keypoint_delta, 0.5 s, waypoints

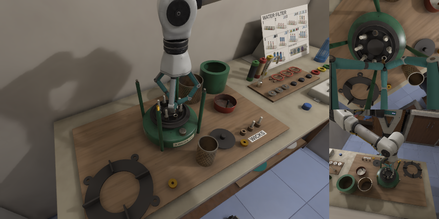R 20 372 392, 0 100 0, 74 0 -67, 3, tips 0 -7 166, 7 5 168, -6 4 167. Camera 1322, -3 69 72, 100 5 0

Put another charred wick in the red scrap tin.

R560436541500500492500500507t500505498i491494494m508497496
